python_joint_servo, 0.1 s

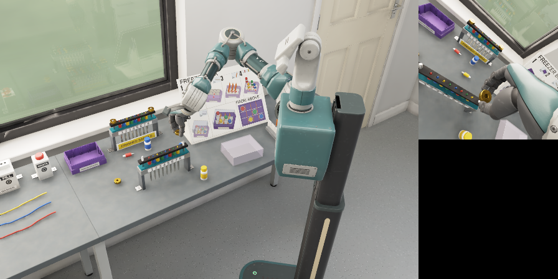R joints 112 41 -111 123 71 -98 127, 481 -144 221, -1 0 -100, 67 -74 -1, 20, tips 15 27 124, 24 62 126, 6 62 125, -10 42 56, -22 42 51. Torso joints 701. Base. Camera 157 1113 1163, 13 -79 -61, -99 -16 1
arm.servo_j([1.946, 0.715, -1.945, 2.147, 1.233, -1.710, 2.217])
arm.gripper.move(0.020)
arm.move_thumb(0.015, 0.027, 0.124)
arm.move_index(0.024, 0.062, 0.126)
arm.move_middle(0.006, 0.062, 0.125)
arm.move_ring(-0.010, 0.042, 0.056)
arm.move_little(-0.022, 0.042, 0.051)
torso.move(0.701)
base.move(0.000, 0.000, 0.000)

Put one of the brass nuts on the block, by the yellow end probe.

arm.servo_j([1.932, 0.780, -1.972, 2.193, 1.188, -1.707, 2.213])
arm.gripper.move(0.006)
arm.move_thumb(0.016, 0.038, 0.121)
arm.move_index(0.023, 0.056, 0.124)
arm.move_middle(0.006, 0.056, 0.123)
arm.move_ring(-0.011, 0.042, 0.057)
